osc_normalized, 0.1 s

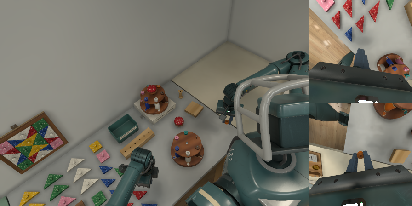R 315 -208 135, 0 0 -100, 87 50 0, 18. L 330 262 160, 0 1 -100, 63 -78 -1, 0. Base. Camera -31 387 1089, 55 -33 -77, -63 -77 -12

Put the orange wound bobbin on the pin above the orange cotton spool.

[0.041, 0.134, 0.015, 0.000, 0.000, 0.000, 0.74, 0.000, 0.000, 0.000, 0.000, 0.000, 0.000, 0.99, 0.000, 0.000, 0.000]
